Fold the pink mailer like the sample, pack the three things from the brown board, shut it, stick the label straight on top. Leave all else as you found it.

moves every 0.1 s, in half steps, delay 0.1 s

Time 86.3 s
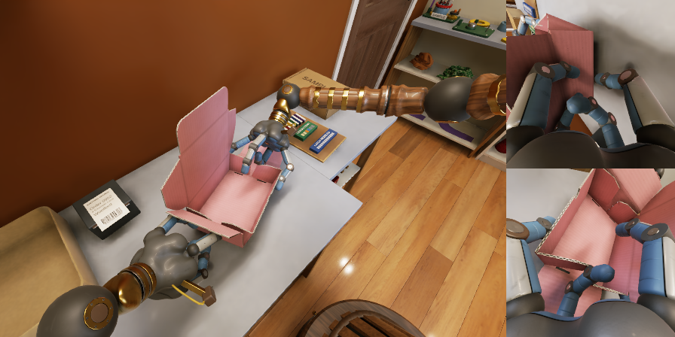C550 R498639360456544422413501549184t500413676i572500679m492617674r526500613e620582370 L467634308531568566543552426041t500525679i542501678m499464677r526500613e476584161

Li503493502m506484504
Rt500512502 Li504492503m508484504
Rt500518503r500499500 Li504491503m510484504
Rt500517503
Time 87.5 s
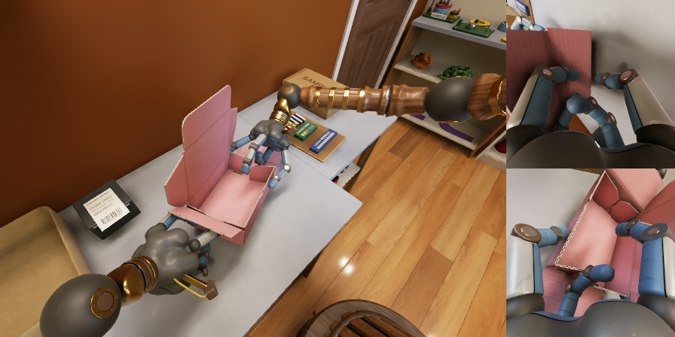C550 R498639361456545422413500549167t500434679i572500679m492621672r526500613e620582370 L467634309529574561542548423044t500525679i538497679m501462676r526500613e473582163

L525502542468502516500i509507500m498494503
Rt500490499 L526504544467502517500i510507500m499490504
Rt500485498r499501501 L526506544465502516500i512500502m505484505
Rt500482498 L525504545464502514500i514490503m511484505e441444625
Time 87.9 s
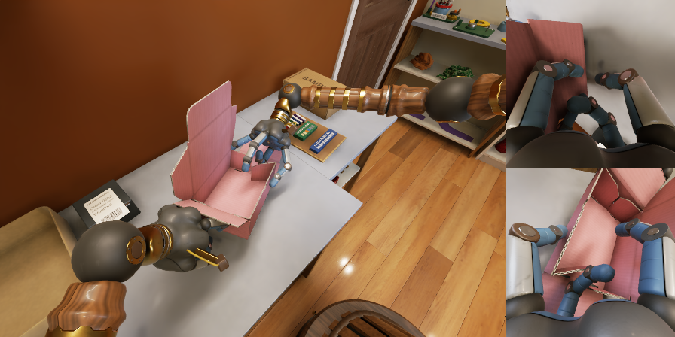C550 R499639362455544422414502551177t500428679i572500679m487624670r526500613e620582370 L468634314520586547539537416035t500525679i540509677m493471674r526500613e463574175

L522506539463504515500i513489504m511484505
Rt500503501 L517508533461504517500
Rt500517502r500499500 L517512528458502517500i499489502m511484505
Rt500518502 L516512526457502515500i497489502m511484505
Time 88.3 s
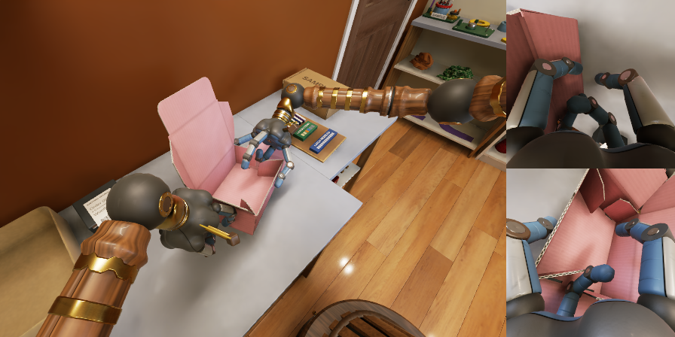C550 R499639364452543424416503554196t500413677i572500679m485628667r526501614e622583370 L470635317513594530536524410037t500525679i543511678m493469676r526500613e455566190

Rt500525500 L514510527458502517500i497489502m511484505
Rt500528498r501499499 L517510525460504518500i501489503m511484505
Rt500530498r501500499 L520516525460506518500i506489502
Rt500530497 L520524525463506515500i511489502m511486504
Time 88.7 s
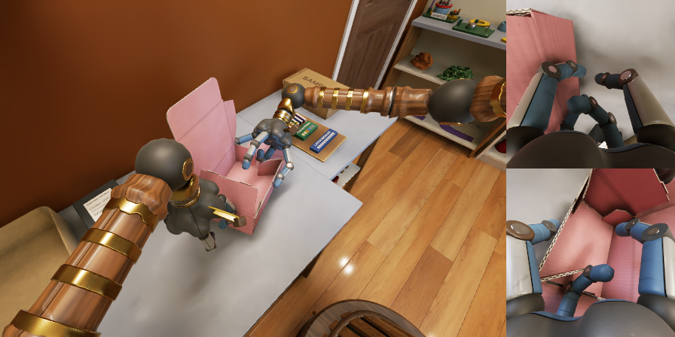C550 R499640364452544424416502554196t500419679i572500679m485635662r526499613e623583370 L469637318504599511537508407036t500525679i535512679m487469676r526500613e451559205

Rt500530497 L522530524464508514500e510470629
L523532525465508516500e516472632
L524526527468506516500i510489501m511490502
L524514526i510489502m511491501
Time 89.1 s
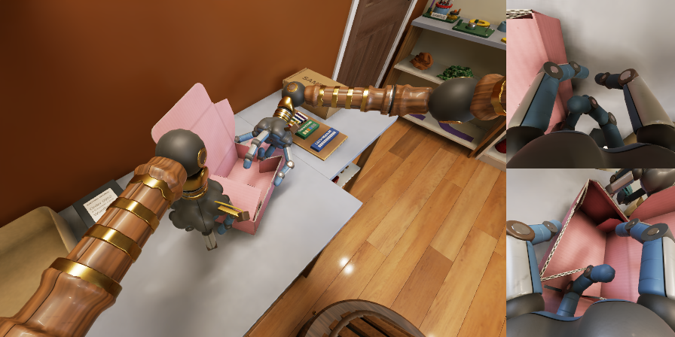C550 R500639365453545424415500552196t500421678i572500679m485636661r527500612e623583370 L469642317499600496536497407035t500525679i531513676m485471676r526500613e451556217

Li511489502m511492500
L522506524486506508500i514489505m511491501
Li515489506m511489503
Li515490507m510486506
